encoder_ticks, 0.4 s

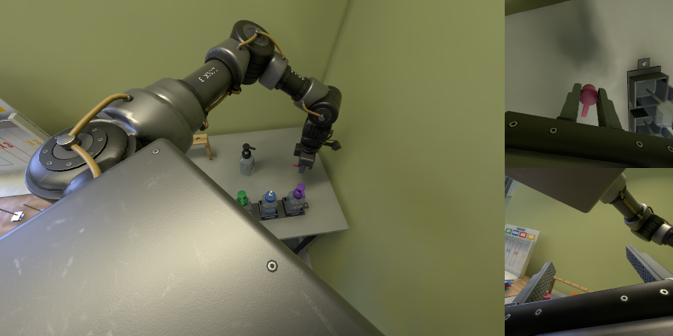R joints -20 3 -49 111 -37 18 -41, 154 172 263, 14 85 50, 78 -41 47, 110. L joints 89 21 -116 90 -63 -2 -84, 533 186 97, 1 0 -100, -89 -45 0, 25. Torso joints 805. Base. Head 43 56. Camera 102 48 709, 41 38 -83, 68 -73 0
1821,2079,1488,3316,1632,2250,1581,110,3057,2290,724,3074,1333,2030,1092,25,805,0,0,2048,2536,2690

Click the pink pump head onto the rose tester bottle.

1819,2078,1490,3316,1629,2249,1579,110,3167,2392,776,3371,1239,2037,1689,15,805,0,0,2048,2535,2690
